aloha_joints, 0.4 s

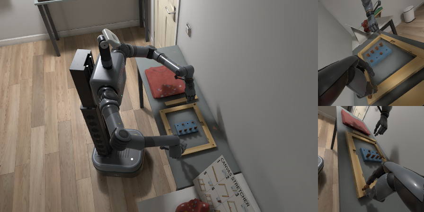R joints 67 87 -91 101 133 -37 -65, 522 -324 60, 0 1 -100, 43 90 1, 2, tips 17 31 124, 24 56 126, 6 44 68, -13 41 61. L joints 41 47 -41 102 76 -65 -24, 579 88 104, 1 -1 -100, -32 95 -1, 12, tips 16 -27 123, 25 -66 125, 6 -44 75, -13 -41 66. Torso joints 661. Base. Camera 429 -1116 1575, -3 61 -79, 100 7 2
[0.711, 0.812, -0.720, 1.779, 1.334, -1.130, -0.421, 0.13, 0.016, -0.027, 0.123, 0.025, -0.066, 0.125, 0.006, -0.044, 0.075, -0.013, -0.041, 0.066, 1.176, 1.526, -1.580, 1.766, 2.323, -0.652, -1.127, 0.03, 0.017, 0.031, 0.124, 0.024, 0.056, 0.126, 0.006, 0.044, 0.068, -0.013, 0.041, 0.061, 0.661, 0.000, 0.000, 0.000]

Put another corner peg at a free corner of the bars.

[0.711, 0.812, -0.720, 1.780, 1.334, -1.130, -0.421, 0.12, 0.017, -0.027, 0.124, 0.026, -0.067, 0.125, 0.006, -0.044, 0.075, -0.013, -0.041, 0.066, 1.175, 1.535, -1.589, 1.789, 2.303, -0.618, -1.115, 0.00, 0.018, 0.037, 0.123, 0.024, 0.050, 0.124, 0.006, 0.044, 0.069, -0.013, 0.041, 0.061, 0.661, 0.000, 0.000, 0.000]
